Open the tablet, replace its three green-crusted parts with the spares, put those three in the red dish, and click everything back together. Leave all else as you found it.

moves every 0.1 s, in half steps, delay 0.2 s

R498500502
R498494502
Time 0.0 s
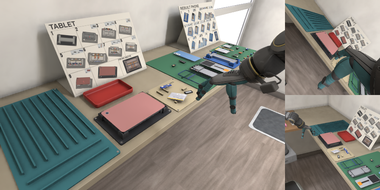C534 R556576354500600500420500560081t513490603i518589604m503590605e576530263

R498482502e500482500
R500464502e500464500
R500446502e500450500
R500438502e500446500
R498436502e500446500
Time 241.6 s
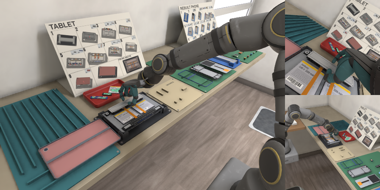C534 R489604388478595478431500572014t515520591i514556592m506538552e574520341

R498508500500496500500
R498510500
R500510500
hold
R500504500
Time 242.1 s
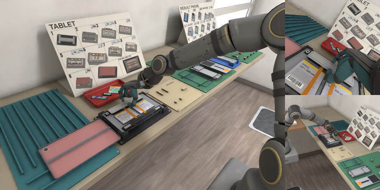C534 R489605388478595478430500571014t515520591i514556592m506538552e574521342

Rt500506497i502491496
Rt500508496i502490495
Rt500509496i502488495
Rt499510496i502487494
R500506500t500512495i503486493
R500512500
R500518500i502486493
R498524498
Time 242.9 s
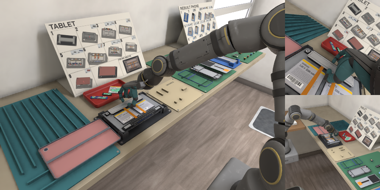C534 R489606388478595478430500571014t516520591i516556592m506538552e574521343

R498526498
hold
R500514500
R500502500
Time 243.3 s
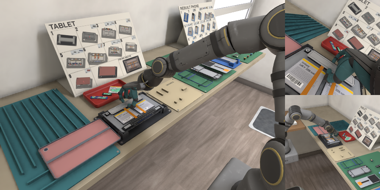C534 R489606388477595478430499571014t515520591i515556591m506538552e574522343

R500496500
R500496500
hold
Rt500510496i502488495
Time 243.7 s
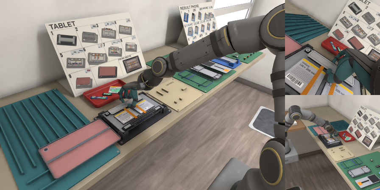C534 R489606388478595478429500571014t515520591i514555592m506538552e574521343

R500498500t500506497i501492497
Rt500505497i501493497
Rt500504498i501495498
Rt500501499i500498499
Rt500499500i500501500
Rt500498500
Rt500497500i500502500
Rt499496500i499505500m500500502
Ri499507499m500499505
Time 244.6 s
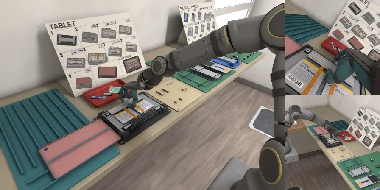C534 R489606388478595478430500571016t515519591i514556592m506538552e574521343

Rt499498499i499505499m500498506
Rm500499506
Rm500500505
hold
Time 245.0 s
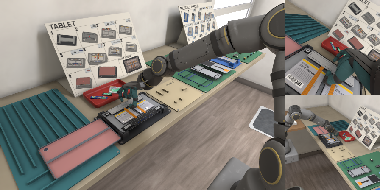C534 R489606388478595478430500571021t514516591i514563591m506536558e574521343

hold
Rm500500501
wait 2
R500496500
R500492500
R500486502
